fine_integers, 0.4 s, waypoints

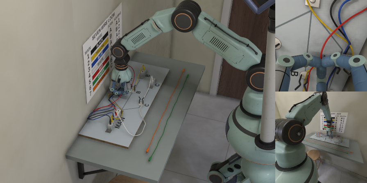R 577 -2 42, -1 0 -100, 94 -33 -1, 0, tips 0 -6 134, 7 4 134, -7 5 134. Base. Camera -15 1445 1254, 26 -75 -61, -94 -35 2
57726,-177,4243,-25630,-18091,59,0,0,-644,13371,687,437,13374,-716,489,13393,0,0,0

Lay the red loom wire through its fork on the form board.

59131,1240,8786,-24724,-19879,-426,0,0,-158,13013,95,44,12923,-95,52,12925,-7,-6,1
